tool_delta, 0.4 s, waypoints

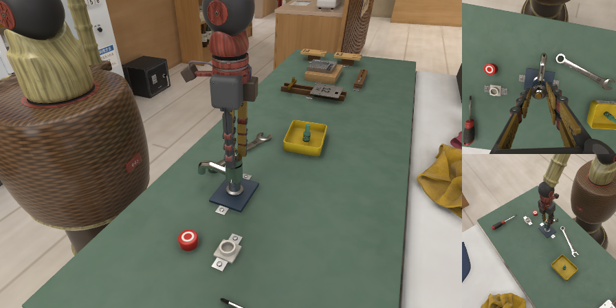R -9 367 525, 0 100 0, 27 0 96, 35. Camera 1302, -2 58 82, 100 4 0

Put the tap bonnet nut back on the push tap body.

R500500503500499605487
